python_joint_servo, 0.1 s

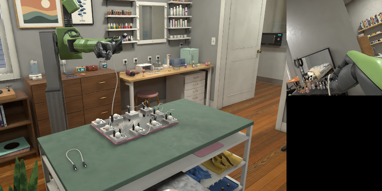R joints 4 86 52 -82 142, 231 -914 1291, 5 -90 -43, -88 -24 41, 0, tips 14 36 125, 16 58 126, 7 44 66, -10 42 58. Torso joints 795. Base. Camera 129 -1928 1415, 24 93 -29, 97 -26 -2
arm.servo_j([0.076, 1.504, 0.905, -1.424, 2.485])
arm.gripper.move(0.000)
arm.move_thumb(0.014, 0.036, 0.125)
arm.move_index(0.016, 0.058, 0.126)
arm.move_middle(0.007, 0.044, 0.066)
arm.move_ring(-0.010, 0.042, 0.058)
torso.move(0.795)
base.move(0.000, 0.000, 0.000)

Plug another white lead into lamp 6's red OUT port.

arm.servo_j([0.076, 1.505, 0.907, -1.428, 2.486])
arm.move_thumb(0.016, 0.045, 0.123)
arm.move_index(0.018, 0.049, 0.123)
base.move(0.000, 0.000, -0.100)
